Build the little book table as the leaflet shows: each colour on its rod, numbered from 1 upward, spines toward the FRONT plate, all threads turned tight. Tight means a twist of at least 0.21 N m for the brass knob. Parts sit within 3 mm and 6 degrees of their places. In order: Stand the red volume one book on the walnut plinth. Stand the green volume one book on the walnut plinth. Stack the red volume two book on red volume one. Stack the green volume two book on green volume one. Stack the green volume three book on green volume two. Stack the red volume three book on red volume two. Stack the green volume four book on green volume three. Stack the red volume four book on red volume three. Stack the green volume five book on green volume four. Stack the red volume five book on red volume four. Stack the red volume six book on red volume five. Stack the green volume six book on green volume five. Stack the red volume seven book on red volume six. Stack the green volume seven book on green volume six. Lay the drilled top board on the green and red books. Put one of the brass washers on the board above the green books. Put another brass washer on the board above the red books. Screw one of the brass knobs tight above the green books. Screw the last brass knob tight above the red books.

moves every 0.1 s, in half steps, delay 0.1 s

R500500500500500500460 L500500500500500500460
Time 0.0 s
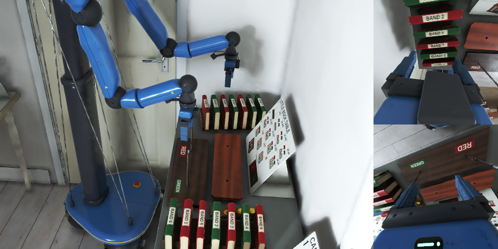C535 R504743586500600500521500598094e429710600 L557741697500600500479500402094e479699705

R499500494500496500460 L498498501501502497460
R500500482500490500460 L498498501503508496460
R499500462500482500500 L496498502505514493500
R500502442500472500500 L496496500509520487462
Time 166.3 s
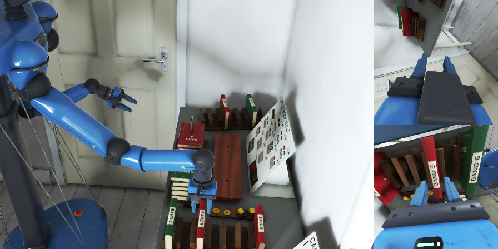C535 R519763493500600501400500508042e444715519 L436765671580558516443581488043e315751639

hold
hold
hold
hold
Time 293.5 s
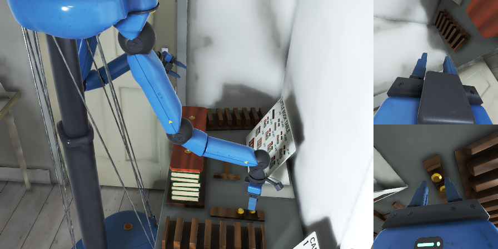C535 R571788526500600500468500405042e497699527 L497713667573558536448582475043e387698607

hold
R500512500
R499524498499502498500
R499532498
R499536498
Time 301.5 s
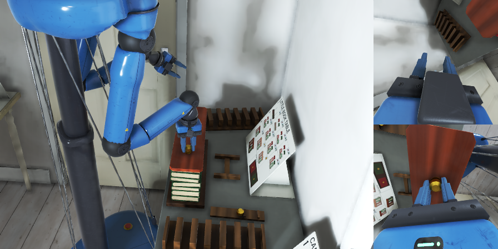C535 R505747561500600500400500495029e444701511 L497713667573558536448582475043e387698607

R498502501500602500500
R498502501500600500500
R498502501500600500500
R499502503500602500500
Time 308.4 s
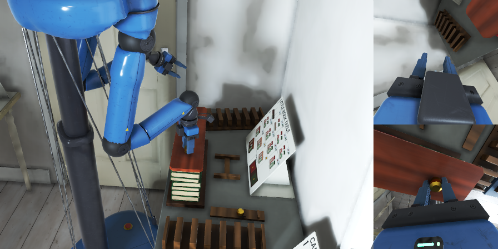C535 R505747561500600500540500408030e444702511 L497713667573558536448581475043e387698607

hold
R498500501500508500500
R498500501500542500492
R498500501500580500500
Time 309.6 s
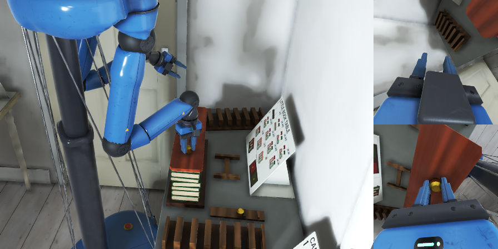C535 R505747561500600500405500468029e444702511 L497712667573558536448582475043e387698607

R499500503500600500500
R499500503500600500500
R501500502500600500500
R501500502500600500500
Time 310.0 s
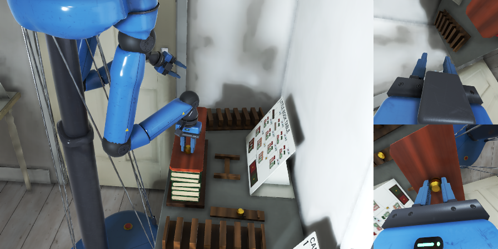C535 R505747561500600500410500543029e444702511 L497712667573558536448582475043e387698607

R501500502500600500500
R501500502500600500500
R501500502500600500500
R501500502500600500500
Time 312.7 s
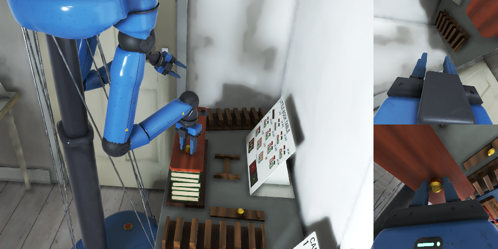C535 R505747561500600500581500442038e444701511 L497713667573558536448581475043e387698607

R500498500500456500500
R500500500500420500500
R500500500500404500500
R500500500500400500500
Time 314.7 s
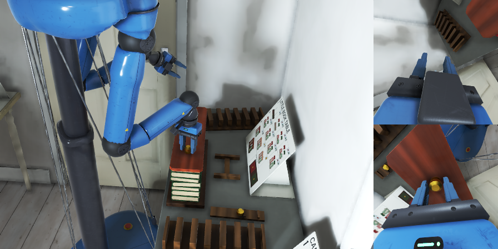C535 R505747561500600500402500518038e444702511 L497713667573558536448581475043e387698607

R500500500500402500500
R500500500500400500500
R500500500500400500500
R500498500500402500500
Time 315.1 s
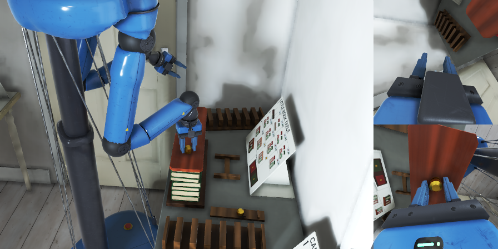C535 R505747561500600500417500445038e444702511 L497713667573558536448582475043e387698607

R500498500500402500500
R500500500500400500500
R500500500500400500500
R500500500500400500500
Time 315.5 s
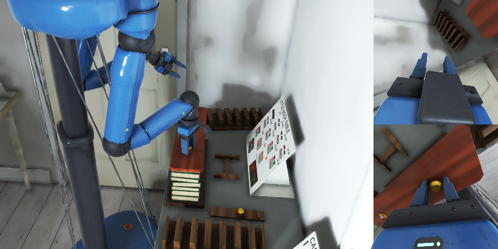C535 R505747561500600500469500405038e444702512 L497713667573558536448581475043e387698607

R500500500502400499500
R500500500502408499500
R499500498500444500500
hold
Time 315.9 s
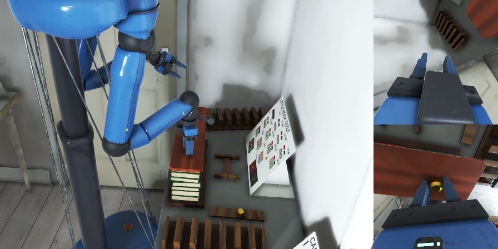C535 R505747561500600500537500407038e444701511 L497713667573558536448581475043e387698607

R500500500500498500500
R500498500500500500492
hold
hold
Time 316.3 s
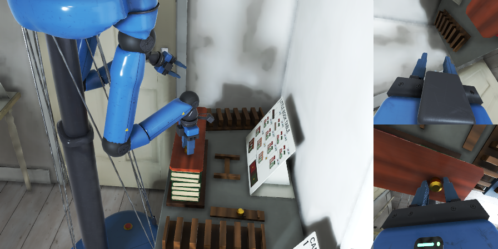C535 R505747561500600500541500409030e444701511 L497713667573558536448581475043e387698607

hold
R500500500500500500492
hold
R500500500500508500492
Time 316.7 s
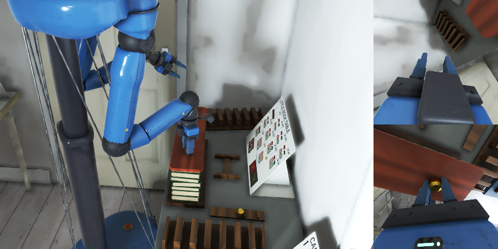C535 R505747561500600500540500408029e444701511 L497713667573558536448582475043e387698607

R500500500500542500500
R500502500500580500500
R500502500500596500500
R501502502500600500500
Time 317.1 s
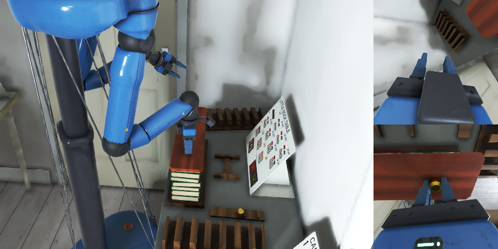C535 R505747561500600500491500400029e444701511 L497713667573558536448582475043e387698607

R501502502500600500500
R500502500500600500500
R500502500500598500500
R500502500500598500500
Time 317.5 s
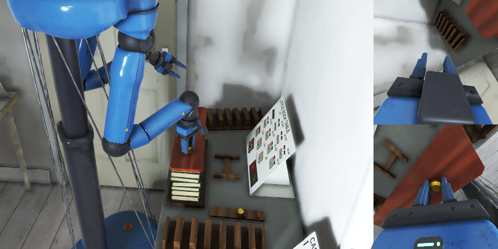C535 R505747561500600500419500442029e444701511 L497713667573558536448581475043e387698607

R501502502500600500500
R501502502500600500500
R501502502500600500500
R501502502500600500500
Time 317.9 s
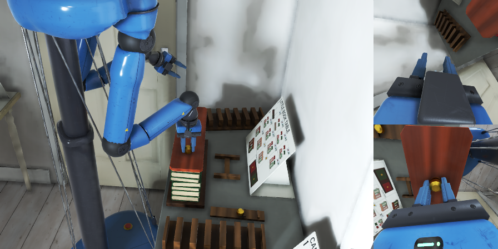C535 R505747561500600500400500505029e444702511 L497712667573558536448582475043e387698607

R501502502500598500500
R501502502500600500500
R501502502500600500500
R501502502500598500500
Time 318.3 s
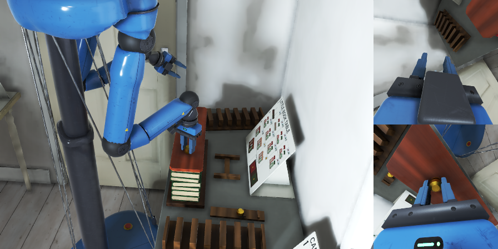C535 R505747561500600500432500573029e444701511 L497712667573558536448582475043e387698607

R501502502500600500500
R501502502500600500500
R501502502500600500500
R501502502500600500500
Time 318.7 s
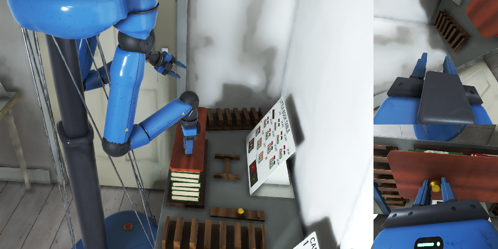C535 R505747561500600500502500600029e444702511 L497712667573558536448582475043e387698607

R501502502500598500500
R501502502500598500500
R501502502500600500500
R501502502500600500500
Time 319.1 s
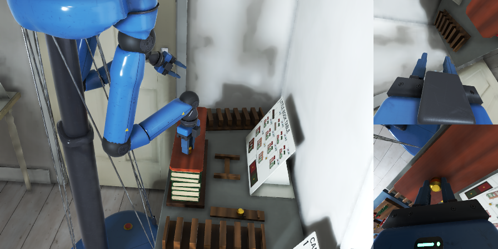C535 R505747561500600500570500571029e444702511 L497712667573558536448582475043e387698607

R501502502500600500500
R501502502500600500500
R500502500500598500500
R500502500500598500500
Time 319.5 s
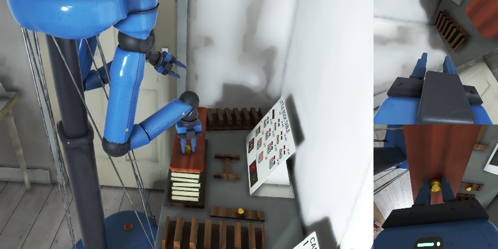C535 R505748561500600500600500503029e444702511 L497712667573558536448582475043e387698607

R501502502500600500500
R501502502500594500500
R501502502500558500500
hold
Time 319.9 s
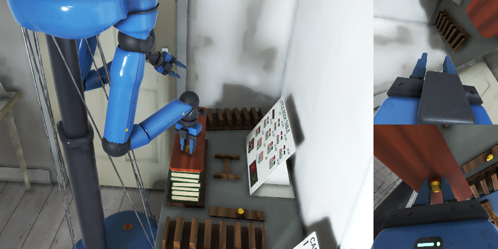C535 R505748561500600500582500443029e444702511 L497712667573558536448582475043e387698607

hold
hold
R500500500500500500510
R500500500500500500509
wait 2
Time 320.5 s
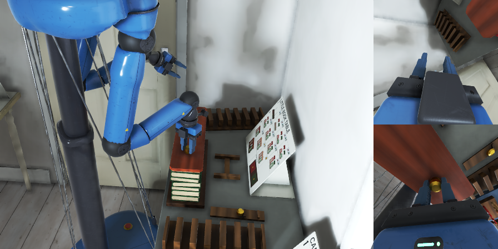C535 R505748561500600500582500442038e444701511 L497713667573558536448581475043e387698607

hold
hold
R500500500500474500500
R500500500500432500500
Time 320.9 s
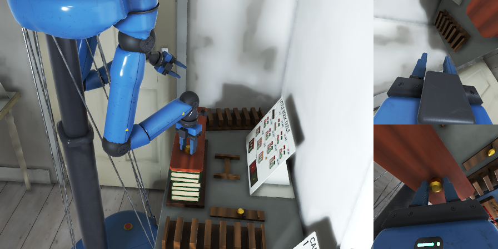C535 R505748561500600500586500449038e444701511 L497713667573558536448582475043e387698607

R500500500500404500500
R500500500500394500500
R500500500500394500500
R500500500500394500500
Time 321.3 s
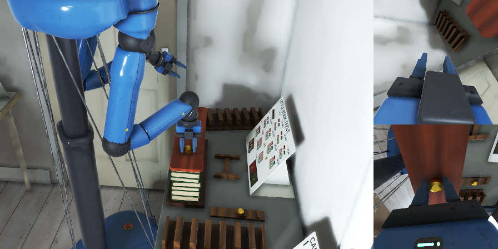C535 R505748561500600500594500534038e444701511 L497713667573558536448581475043e387698607

R500498500500394500500
R500498500500394500500
R500500500500394500500
R498500501500394500500
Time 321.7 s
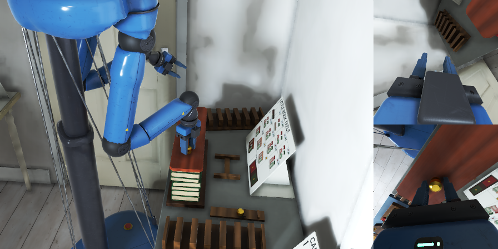C535 R505748561500600500539500592038e444701511 L497713667573558536448581475043e387698607

R498500501500394500500
R500500500500394500500
R500500500500394500500
R500500500500394500500
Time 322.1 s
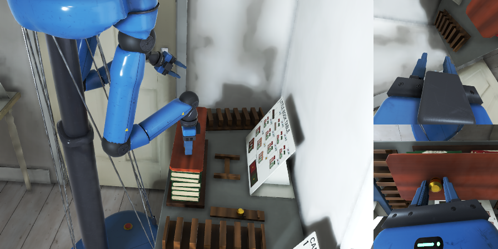C535 R505748561500600501460500592038e444701511 L497713667573558536448581475043e387698607

R500500500500394500500
R500500500498394501500
R500498500500394500500
R500498500500394500500
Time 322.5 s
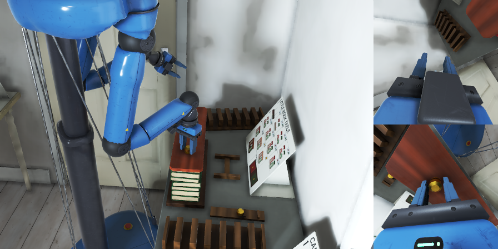C535 R505748561500600500410500543038e444701511 L497713667573558536448581475043e387698607

R500500500500394500500
R500500500500392500500
R500500500500394500500
R500500500500394500500
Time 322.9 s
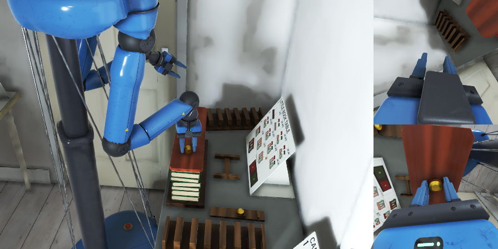C535 R505748561500600500407500463038e444702511 L497713667573558536448582475043e387698607

R500500500500394500500
R500500500500394500500
R500500500500394500500
R500498500502394499500
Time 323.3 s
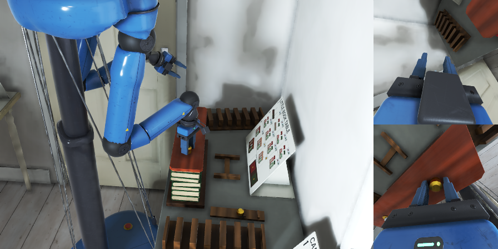C535 R505748562500600500473500404038e444702511 L497713667573558536448581475043e387698607

R500498500502394499500
R500500500500394500500
R500500500500418500500
R500500500500462500500
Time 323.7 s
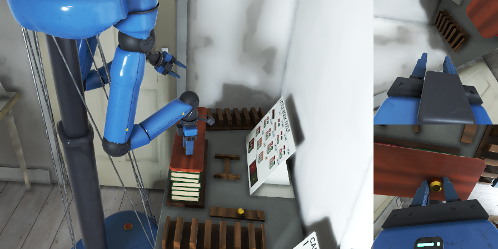C535 R505748562500600500539500408038e444702511 L497713667573558536448582475043e387698607

hold
hold
R500500500500500500492
hold
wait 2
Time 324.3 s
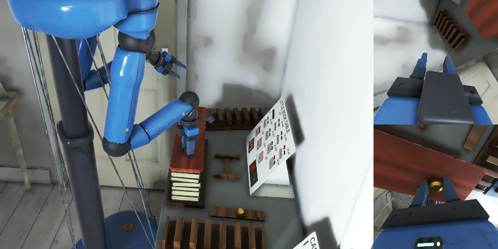C535 R505748562500600500540500409038e444702511 L497713667573558536448581475043e387698607

hold
R500498500500500500492
hold
R500498500500500500492
